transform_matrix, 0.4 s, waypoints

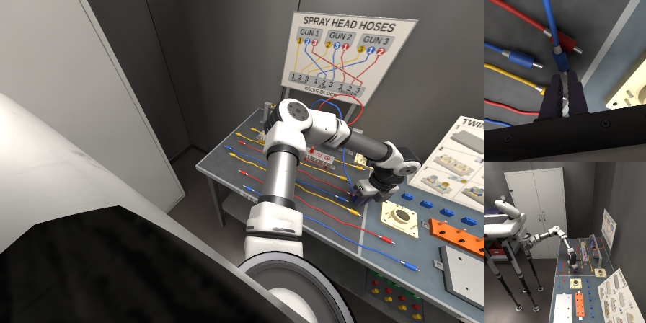R 726 -183 31, -4 -3 -100, 60 -80 0, 9. Base. Camera 236 42 596, 56 36 -75, 53 -85 0
matrix: 0.800 0.598 -0.042 0.726 0.598 -0.801 -0.033 -0.183 -0.053 0.001 -0.999 0.031; gripper: 0.009
base: 0.000 0.000 0.000

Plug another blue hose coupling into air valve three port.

matrix: 0.800 0.598 -0.047 0.726 0.598 -0.801 -0.025 -0.183 -0.053 -0.008 -0.999 0.019; gripper: 0.021
